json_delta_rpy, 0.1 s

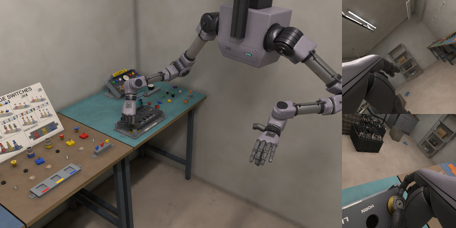R 448 -398 58, -2 0 -100, 68 73 -1, 18, tips 15 22 108, 23 66 109, 5 44 73, -11 40 65, -27 38 59. L 378 374 227, 60 22 -77, -72 -26 -64, 96, tips 15 12 123, 26 -105 124, 5 -106 125, -16 -106 122, -40 -102 103. Base. Camera 1256 893 981, -56 -67 -49, -77 64 1

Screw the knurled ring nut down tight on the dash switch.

{"right": {"position": {"x": -0.3, "y": -0.7, "z": 0.1}, "rotation": {"roll": 0.0, "pitch": 0.1, "yaw": -11.8}, "grip": 0.02, "thumb": {"thumb_x": 0.6, "thumb_y": 2.6, "thumb_z": -1.1}, "index": {"index_x": 0.0, "index_y": -2.4, "index_z": -1.7}}}
